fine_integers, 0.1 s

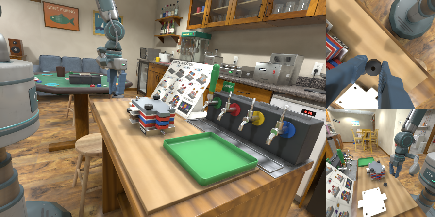R 456 -86 111, 0 -1 -100, -41 91 -1, 28. Camera 228 -828 295, 53 79 -30, 84 -53 10
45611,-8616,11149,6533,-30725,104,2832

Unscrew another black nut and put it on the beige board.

46240,-8372,6383,-408,-31451,13,149
